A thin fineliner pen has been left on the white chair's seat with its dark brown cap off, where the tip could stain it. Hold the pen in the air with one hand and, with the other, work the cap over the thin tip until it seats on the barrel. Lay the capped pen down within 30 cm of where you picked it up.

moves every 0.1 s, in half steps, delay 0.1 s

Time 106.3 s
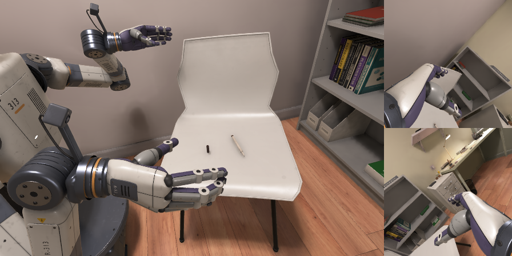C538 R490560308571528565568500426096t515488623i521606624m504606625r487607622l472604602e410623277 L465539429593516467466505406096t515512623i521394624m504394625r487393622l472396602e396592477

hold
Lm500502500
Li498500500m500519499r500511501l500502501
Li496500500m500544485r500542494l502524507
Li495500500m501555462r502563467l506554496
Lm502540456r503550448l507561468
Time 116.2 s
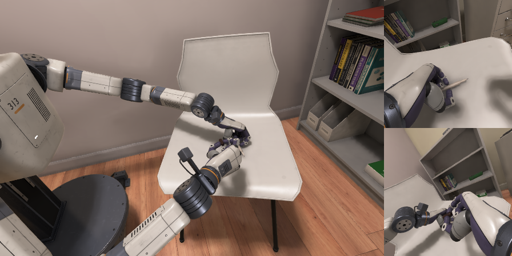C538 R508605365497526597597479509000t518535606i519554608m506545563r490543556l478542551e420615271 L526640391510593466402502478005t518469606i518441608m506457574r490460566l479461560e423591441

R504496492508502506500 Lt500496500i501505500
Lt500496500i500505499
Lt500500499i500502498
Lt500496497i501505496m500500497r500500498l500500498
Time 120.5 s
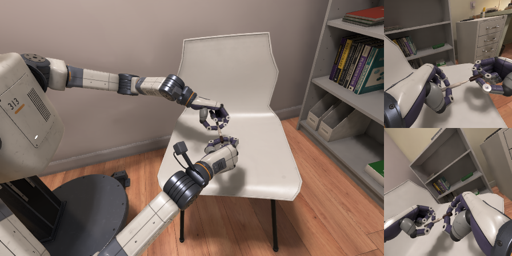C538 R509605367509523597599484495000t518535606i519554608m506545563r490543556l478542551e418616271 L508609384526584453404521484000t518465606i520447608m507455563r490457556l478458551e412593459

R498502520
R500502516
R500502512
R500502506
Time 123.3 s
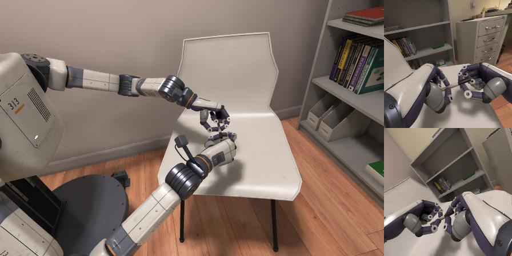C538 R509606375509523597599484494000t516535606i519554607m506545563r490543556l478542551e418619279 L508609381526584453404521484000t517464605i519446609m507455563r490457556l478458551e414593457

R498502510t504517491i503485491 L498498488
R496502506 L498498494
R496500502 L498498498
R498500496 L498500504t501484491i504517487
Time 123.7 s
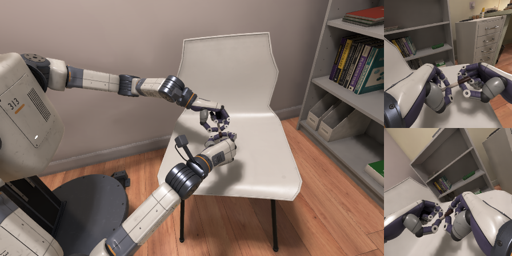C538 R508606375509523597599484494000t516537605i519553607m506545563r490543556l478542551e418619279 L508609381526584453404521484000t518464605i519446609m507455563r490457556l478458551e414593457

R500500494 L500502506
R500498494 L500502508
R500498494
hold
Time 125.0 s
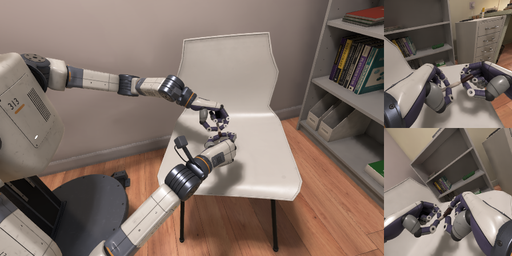C538 R508606374509523597599484495000t516535606i520554607m506545563r490543556l478542551e418619278 L508609382526584453404521484000t518464606i519446609m507455563r490457556l478458551e413593458

Rt501498500m500500506r500498506l500499504 Lt497493496i502509494
Rt501501500i499502500m500500506r500499504l501498504
Rt501501499m500500506r500500503l501499504
Rr500500502l501499504 Lm500500501l500500501
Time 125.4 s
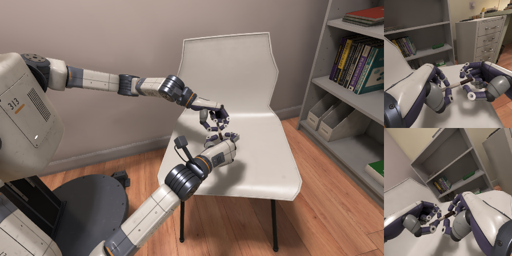C538 R508606374509523597599484495010t517529607i518565608m506544569r490540561l478540555e418619278 L508609382526584453404521484000t517465606i519446609m507455562r490457556l478458550e413593458

Rr500500502
Rr500500502
Rr500500502l500500501
Rr500500502
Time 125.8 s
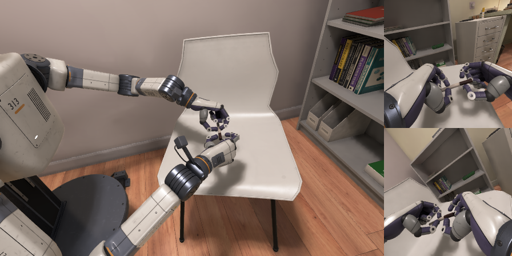C538 R508606374509523597599484495010t517529606i518565608m506543574r490540564l479539559e418619278 L508609382526584453404521484000t516465606i519446609m507455563r490457556l478458551e413593458

R500498498502498496500
R498498496502496490500
R498498492500494482500
R498496492500492478500
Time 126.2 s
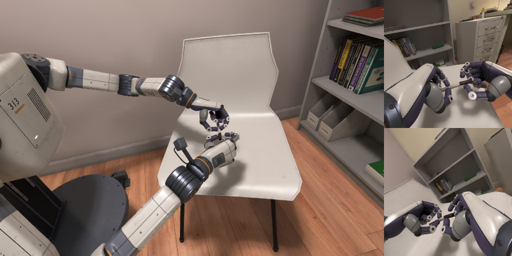C538 R508606374508522597598480496010t517529606i518565608m506543574r490540566l479539559e419617275 L508609382526584453404521484000t516465606i519446609m507455563r490457556l478458551e413593458

R500494492500492480500
R502500490500496486500
R500502490
hold
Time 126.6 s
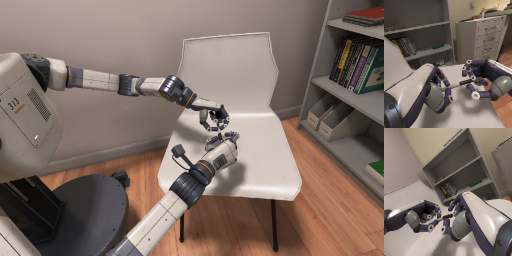C538 R508605372507521597595469500010t517529606i518565608m506543574r490540566l479539559e428603264 L508609382526584453404521484000t516465606i519446609m507455563r490457556l478458551e413593458

hold
Rt500505500i500495500
hold
Ri501495500
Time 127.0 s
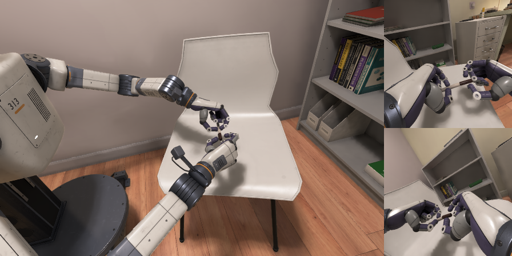C538 R508605371507521597595468500007t517531606i518563608m506543574r490540566l479539559e429601262 L508609382526584453404521484000t516465606i519446609m507455563r490457556l478458551e413593458

Ri501495500
Rt500501500i501495500
Rt500502500i500495500
Rt500503500i500495500
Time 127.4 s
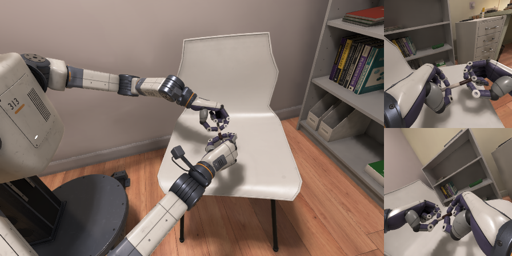C538 R508605372507521597595468500001t517534606i519557608m506543574r490540566l479539559e429601262 L508609382526584453404521484000t516465606i519446609m507455563r490457556l478458551e413593458

Rt500500499i500498499
Rt501502498i501497497m500500498r500500498l500501498
Rt501504497i501495496m500500497r500500497l501500497
Ri501496497m500500497l501500497
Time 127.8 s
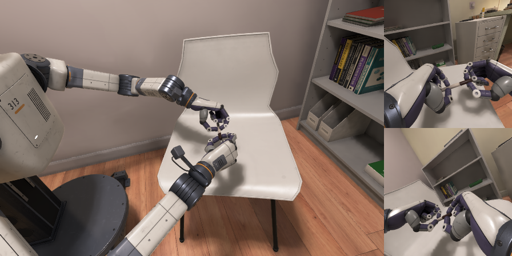C538 R508605372507521597595468500000t518534606i519555608m506544573r490540565l479539558e429601262 L508609382526584453404521484000t516465606i519446609m507455563r490457556l478458551e413593458

Rt500506498i501495498m500500497r500500497l501501497
Rm500500497r500500497l501500498
Rm500500497l500500498
Rm500500497r500500497l500500498
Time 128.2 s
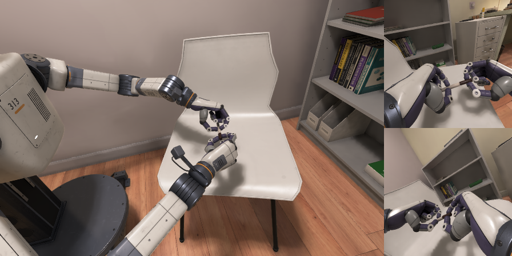C538 R508605372507521597595469500000t518535606i519555608m507544569r490540561l479540555e429601262 L508609382526584453404521484000t516465606i519446609m507455563r490457556l478458551e413593458

hold
Rm500500497r500501497l500501498
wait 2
Rm500501498r499501499l500501499
R500498498498502500500
R498494498494502498500
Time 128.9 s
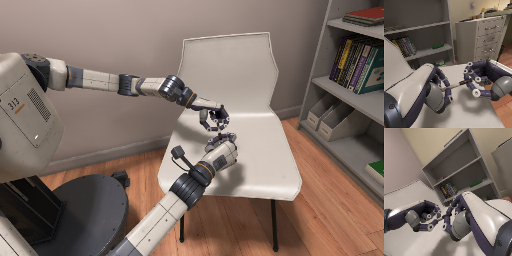C538 R508605372507521597595469500000t518535606i519555608m507544564r490541557l479541552e429601262 L508609382526584453404521484000t516465606i519446609m507455563r490457556l478458551e413593458

R498496494490502498500r500502499e454568536
R500496490492504498500
R500500490494504500500
hold
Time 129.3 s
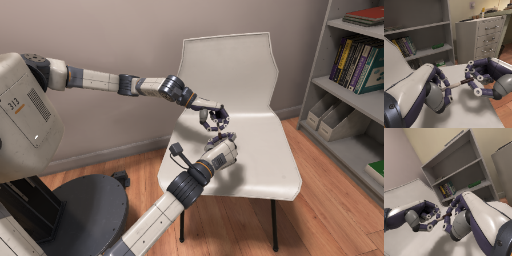C538 R508604370509526596595468500000t517535606i519555608m507545563r490543556l478541551e422612268 L508609382526584453404521484000t516465606i519447609m507455563r490457556l478458551e413593458

hold
hold
R500502502t501507496i501493496
Rt502512493i502489493m500500501r500500501 L500500498
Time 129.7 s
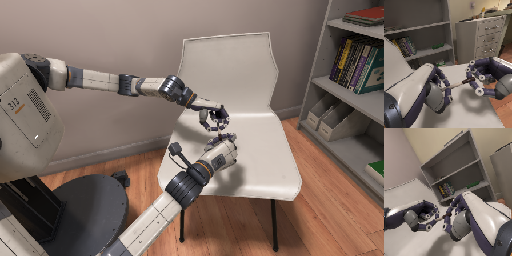C538 R508604370510527596595468499000t517535606i519555608m507545563r490543556l478541551e420613269 L508609382526584453404521484000t516465606i519447609m507455563r490457556l478458551e413593458

R500502504t502517490i503485490 L500500496
R500502504 L500498494
R500502506i503484490m500500499r500500499 L500498494t500492495i502508495l501500500
R500502506 L500498494
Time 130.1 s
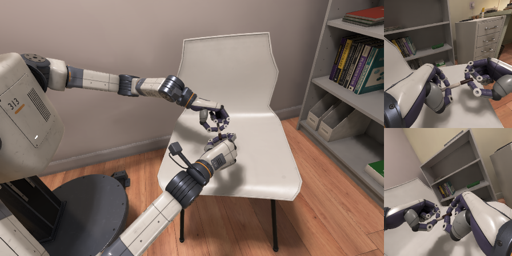C538 R508605370510527596595468499000t518536606i519555608m507545564r490543557l478541551e420613269 L508609381526584453404521484000t516465606i519446609m507455563r490457556l478458551e413593457

R500500508 L500498494
R500502508 L498498490t500491495i499508496
R500502510 L498496488t500489494i499509495
R500504512 L498496486t502488493i500511493
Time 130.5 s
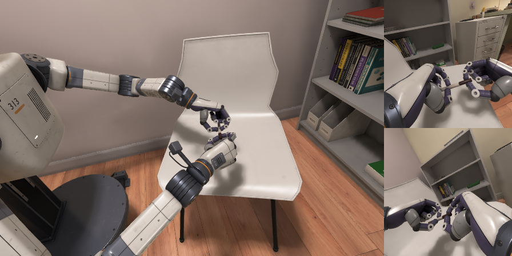C538 R508605371510527596595468499000t518536606i519555608m507545563r490543556l478541551e420614270 L508609381526584453404521484000t515464605i521447609m507455563r490457556l478458551e414593457

R500504514 L498496484t503487492i501513492
R498506516 L496496480t504485491i501514490
R498504516 L498494482t504484490i503517488
R496504518 L498494480i504517488
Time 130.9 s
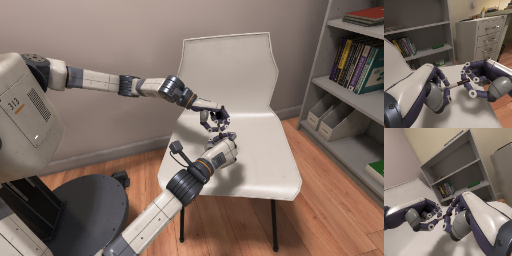C538 R508605372510527596595468499000t518536606i519555608m507545563r490543556l478541551e420614271 L508609380526584453404521483000t513463605i519446609m507455563r490457556l478458551e414593456

R498504520 L496494478
L496494478t505485491
R498506516
hold
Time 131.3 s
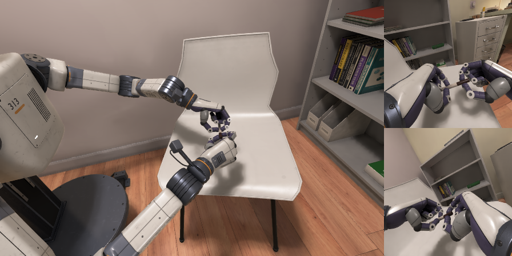C538 R508605373510527596595467499000t518535605i519555608m507545563r490543556l478541551e420615272 L509608380526584453404521483000t512463604i519446609m507455563r490457556l478458551e414594456

hold
R496504512t502515493i503485491 L496494482t506486492i503516489
R496504510t501514494i502486492 L496496486t506488493i503514490
R498502506t501513494i502487492 L496496490t506488494i503514491
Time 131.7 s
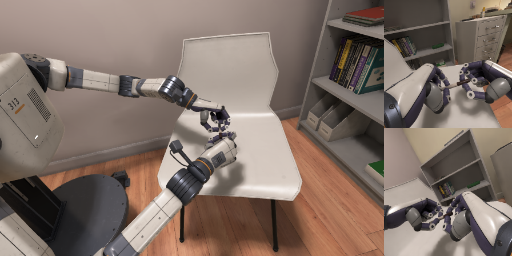C538 R508605372510527596595467499000t518535605i519555608m507545563r490543556l478541551e420615272 L509608380526584453404521483000t513463605i519446609m507455563r490457556l478458551e414593456

R498502502i502488493 L496498496t505489494i502513492e500494506
R498500500t501512495 L496498498
R498500500 L498500500i502512493
Rt501511495 Lt504489494
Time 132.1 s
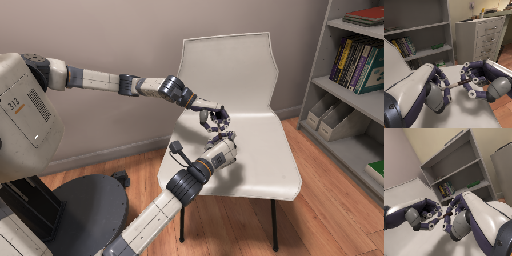C538 R508605372510527596595468499000t518535606i520555608m507545563r490543556l478541551e420614271 L508608380526584453404521484000t515463605i520446609m507455563r490457556l478458551e414593457

hold
Ri501489493 Li501511493
hold
hold
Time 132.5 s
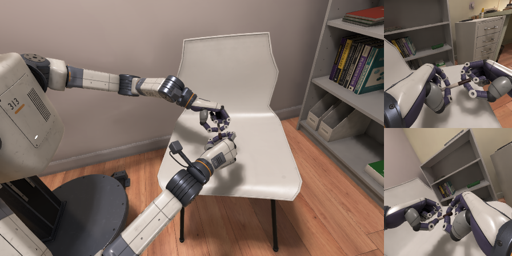C538 R508605372510527596595468499000t518535606i519555608m507545563r490543556l478541551e420614271 L508608380526584453404521484000t515464606i520447609m507455563r490457556l478458551e414593457

R500500500
L498500498
L498500500
R500500500 L500500502
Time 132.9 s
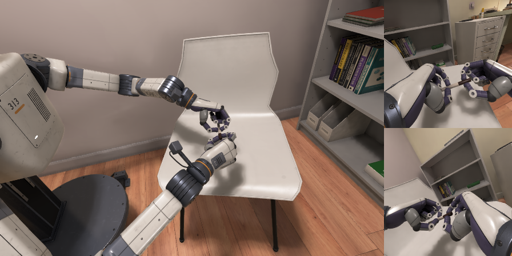C538 R508605371510527596595468499000t518535606i519555608m507545563r490543556l478541551e421614271 L508608380526584453404521484000t516464606i521446609m507455563r490457556l478458551e414593457

hold
Lt502492496i499507496
Lt502495497i499505497
hold
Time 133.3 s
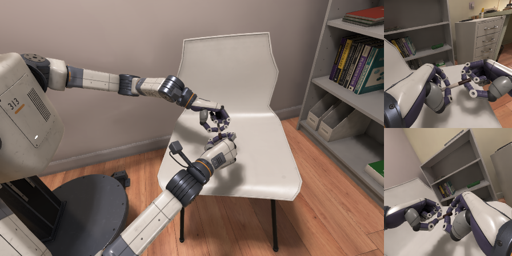C538 R508605371510527596595468500000t518536606i519555608m507545563r490543556l478541551e421614271 L508608380526584453404521484000t516464606i519446609m507455563r490457556l478458551e414593457

Lt502494497
Rt501506497i501494497
Rt501500500i500499500
Rt500498500i500502500
Rt500496500i500504499
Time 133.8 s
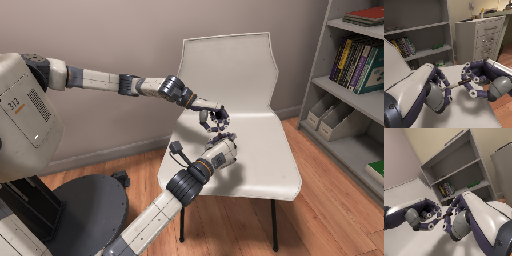C538 R508605371510527596595468500000t518535606i519555608m507545563r490543556l478541551e421614271 L508608381526584453404521484000t516464606i519446609m507455563r490457556l478458551e414593457

Rt499493500i499510499m500499503r500499502l500499502
Rt500494501i499510499m500499506r500497503l500499504
Rt500498500i499506500r500498506l500499503
Ri500501500m500500506r500499504l501499505
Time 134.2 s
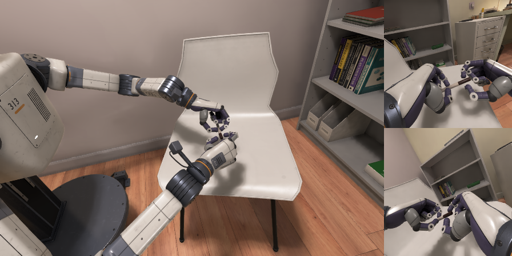C538 R508605372510527596595468500010t517529606i518564608m507544566r490541558l478540553e421614271 L508608381526584453404521484000t516464606i519446609m507455563r490457556l478458551e414593457

Ri500499500m500500506
Rr500500502l501499504
Ri500499500r500500502l500500502
Rr500500502
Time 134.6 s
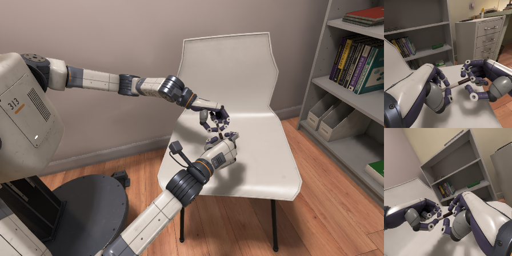C538 R508605371510527596595468499010t518529606i518565608m507543573r490540562l479539558e421614271 L508608381526584453404521484000t516464606i519446609m507455563r490457556l478458551e414593457

Rr500500502
R500500498t499494500i499506500m500500501r500500502
R500498492t497485505i497518506
R500496486t496481511i498517509 L500502500
R498492472t498486509 L504506504502500502500
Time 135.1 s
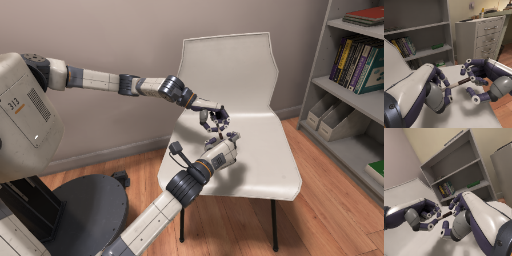C538 R508605371510527596595468499026t516519609i516576612m507543574r490540566l479539559e420614270 L508608381526584453404521484000t516464606i519446609m507455563r490457556l478458551e414593457

R496490460t498493505i500505504 L512514508504498504500
R492486448t499497502 L524524514508498508500
R484482442 L536538520510496510500
R472480436t502500500 L546550526514494514500
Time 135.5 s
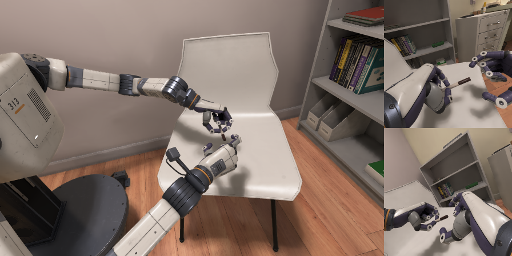C538 R507602362510527596595468499041t513508617i515585618m507543574r490540566l479539559e420609263 L511612383523587456403518484000t516464606i519446609m507455563r490457556l478458551e415592456

R462480434e464462430 L550560528516494516500t501494496
R456478434e450478442 L550568528518494516500t501492496i501506497
R454478436e440492454 L544572526518494516500t501491495i501507496
R458478442e442492462 L538566520516494514500t502490494i502508495
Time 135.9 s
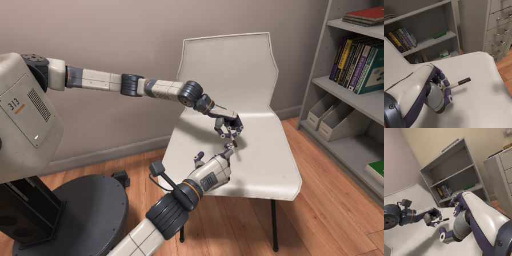C538 R500599349510527596595468499040t515509617i515585618m507543574r490540566l479539559e413602249 L520625388515593466402510482000t516464606i519446609m507455563r490457556l478458551e420590450

R462480448 L530562516514494514500t502489494i502510494
R472486462 L522552510510494510500t502488493
R482492476 L512542506506496506500
R492496490 L506528502t502490494i500508495
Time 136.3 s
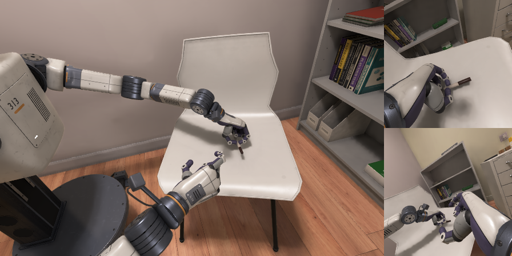C538 R493595340510527596595468499040t515509617i515585618m507543574r490540566l479539559e403600242 L526636391508596474402503479000t516464605i521447609m507455563r490457556l478458551e425588441

L502518502t501494496i498505497
L500510500t502495497i498504498
L500508500
hold
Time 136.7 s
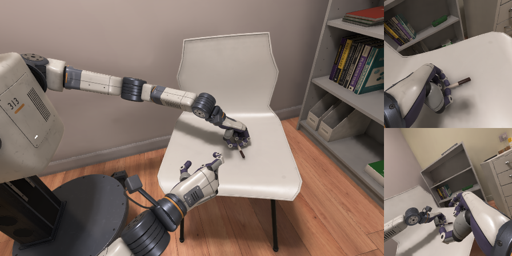C538 R492595339510527596595468499040t515509617i515585618m507543574r490540566l479539559e401600242 L526640392508596475402502478000t516464605i519446609m507455563r490457556l478458551e425589438

hold
Lt501493496i500506497
Lt502492496i501507497
Lt502491495i502508496
Lt501495498i501504498
Lt499500500i499500500
Lt499502500i498498500
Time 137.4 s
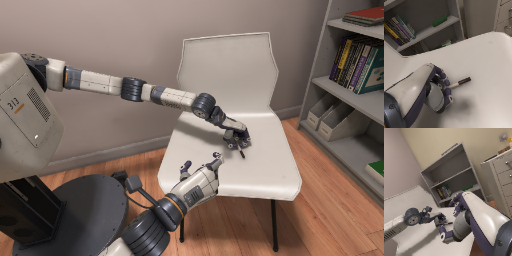C538 R492595339510527596595468499040t515509617i515585618m507543574r490540566l479539559e401600242 L526640392508596475402503478000t516464605i520446609m507455563r490457556l478458551e425589438

Lt500505502i499496500
Lt500511500i498486499m500501503r500501502l500501501
Lt500515501i498481498m500501507r500503504l501503503
Lt501513501i499487499m500502507r500501505l500501504
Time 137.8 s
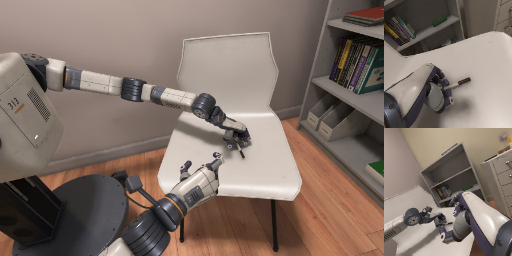C538 R492595339510527596595468499040t515509617i515585618m507543574r490540566l479539559e401600242 L526640392508596475402502478006t516469606i518440609m507455563r490457556l478458551e425589438

Lt501511501m500500506r500501503l500501503
Lt501507500i500501500m500500505r500500502l500499504
Li500501500r500500502l501501504
Lt501502499r500500502l501501504
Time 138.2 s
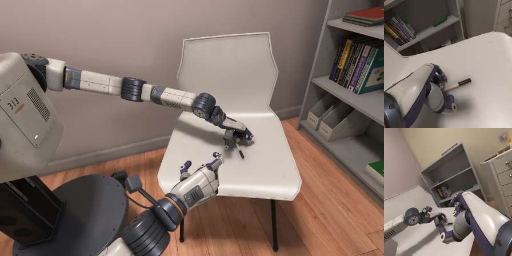C538 R492595339510527596595468499040t515509617i515585618m507543574r490540566l479539559e401600242 L526640392508596475402502478026t517483607i517428608m507457572r490459561l478460556e425589438

Lr500500502
Lt502501499r500500502
Lt502500499r500500502
Lt501500499
Lt500500499r500501502
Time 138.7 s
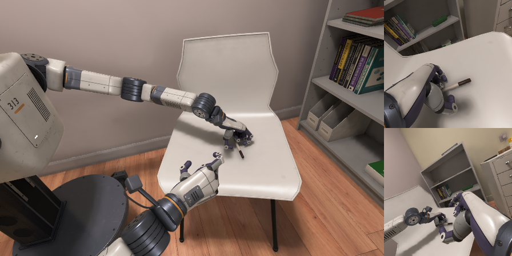C538 R492595339510527596595468499040t515509617i515585618m507543574r490540566l479539559e401600242 L526640392508596475402502478025t519483606i517428608m507457574r490459565l479461560e425589438

Lt500500499
Lt500499499
hold
Lt499499499
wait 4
Lt500501500
hold
Lt501501500
hold
hold
Lt500500501
Lt499500501
hold
Lt498500500
Lt497500500
